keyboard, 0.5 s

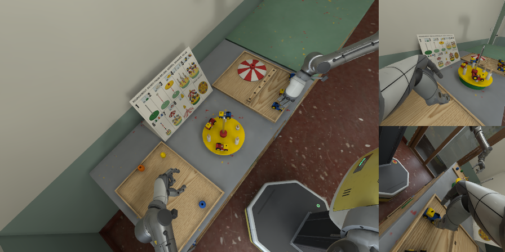R 368 940 582, -25 96 10, -55 -5 -84, 27, tips 14 21 134, 16 80 135, 7 47 81, -11 43 71. L -144 839 182, 53 75 39, 40 18 -90, 31, tips 13 -18 134, 17 -84 135, 7 -47 80, -11 -44 71. Base. Camera 1013, -11 89 45, 99 13 0

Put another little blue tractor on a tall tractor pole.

R> d1 f5 w1
